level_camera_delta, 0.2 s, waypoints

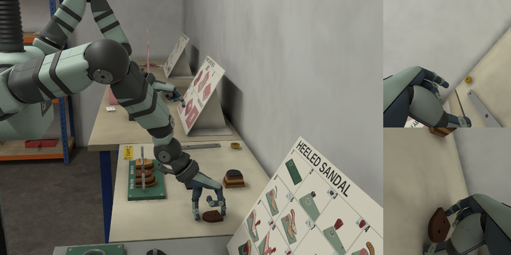R 54 541 955, 12 94 -30, 95 -2 32, 39, tips 12 3 105, 13 73 105, 5 36 62, -8 34 55. L -60 391 1429, 33 94 4, -94 33 -12, 40, tips 13 -3 104, 13 -75 105, 5 -36 62, -8 -34 55. Base. Camera 553, 0 31 95, 100 -1 0

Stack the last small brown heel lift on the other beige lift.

R500503499500500500482t500504500i500492500m500500500r500500500 L500500500500500500501t499500500i500499500m500500500r500500500 B500501500
